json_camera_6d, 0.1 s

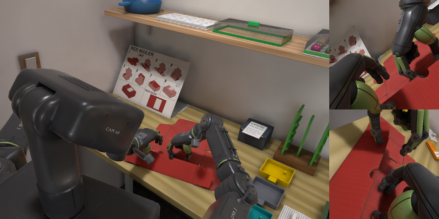R 59 197 1061, -4 86 51, -88 -27 38, 38, tips 15 20 124, 23 71 125, 6 74 125, -10 40 67, -22 39 60. L -40 152 1035, 23 53 82, -49 79 -38, 40, tips 13 -20 124, 24 -75 125, 6 -75 125, -10 -40 66, -21 -39 60. Base. Camera 715, 6 -86 -50
{"right": {"position": [0.059, 0.197, 1.061], "rotation": [-0.464, 0.437, -0.770, -0.885, -0.270, 0.380], "gripper": 0.038, "thumb": [0.015, 0.020, 0.124], "index": [0.023, 0.071, 0.125], "middle": [0.006, 0.074, 0.125], "ring": [-0.010, 0.040, 0.067], "little": [-0.022, 0.039, 0.060]}, "left": {"position": [-0.040, 0.152, 1.035], "rotation": [0.842, 0.313, -0.439, -0.489, 0.787, -0.376], "gripper": 0.040, "thumb": [0.013, -0.020, 0.124], "index": [0.024, -0.075, 0.125], "middle": [0.006, -0.075, 0.125], "ring": [-0.010, -0.040, 0.066], "little": [-0.021, -0.039, 0.060]}, "base": [0.000, 0.000, 0.000]}

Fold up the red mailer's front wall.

{"right": {"position": [0.059, 0.214, 1.068], "rotation": [-0.465, 0.427, -0.776, -0.885, -0.242, 0.397], "gripper": 0.044, "thumb": [0.015, 0.021, 0.124], "index": [0.025, 0.087, 0.126], "middle": [0.006, 0.071, 0.125], "ring": [-0.010, 0.040, 0.066], "little": [-0.022, 0.039, 0.060]}, "left": {"position": [-0.041, 0.155, 1.043], "rotation": [0.843, 0.315, -0.436, -0.488, 0.789, -0.373], "gripper": 0.040, "thumb": [0.013, -0.020, 0.125], "index": [0.024, -0.075, 0.125], "middle": [0.006, -0.076, 0.125], "ring": [-0.010, -0.040, 0.066], "little": [-0.021, -0.039, 0.059]}, "base": [0.000, 0.000, -0.001]}
